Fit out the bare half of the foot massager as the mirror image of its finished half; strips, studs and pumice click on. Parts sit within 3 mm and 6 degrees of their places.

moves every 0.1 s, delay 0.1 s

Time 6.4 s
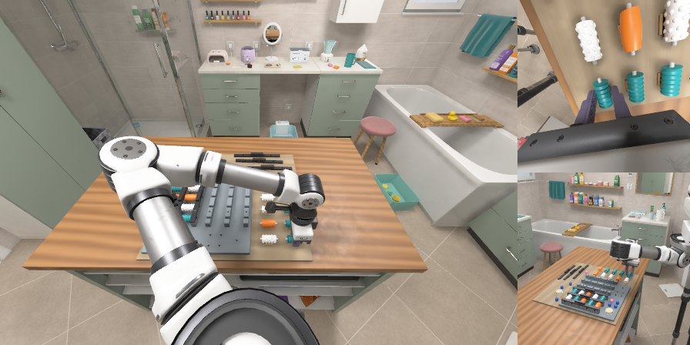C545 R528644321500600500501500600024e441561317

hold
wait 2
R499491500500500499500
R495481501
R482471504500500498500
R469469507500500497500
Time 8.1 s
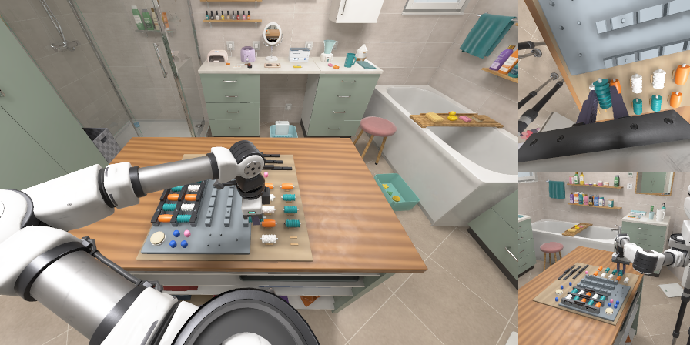C545 R494625330510600500501500600024e414560278

R446496513500500497500
R449499512500500497500
R456504511500500498500
R465508510500500498500
R477514506
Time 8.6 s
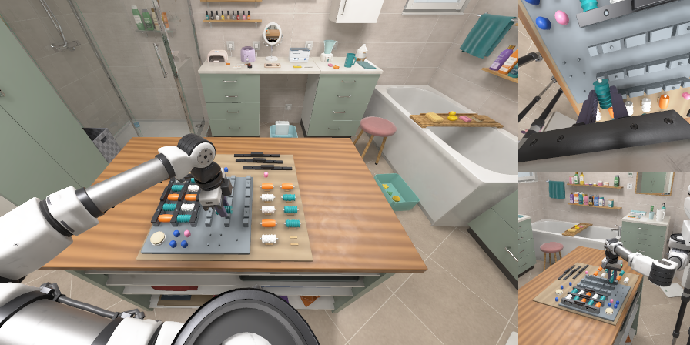C545 R471626336515599500501500600024e409566262

R487517503500499499500
R495514501
R499509501
R500504500
R500502500
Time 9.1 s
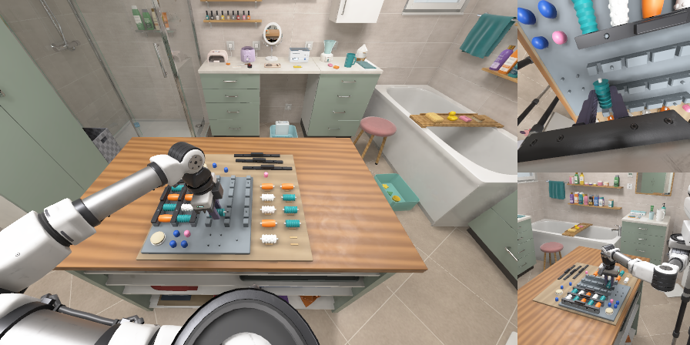C545 R467632337516599500500500600024e408570261

hold
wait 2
R499505500500501501500
R497510501500502501500
R497512501
R497510501500500501500
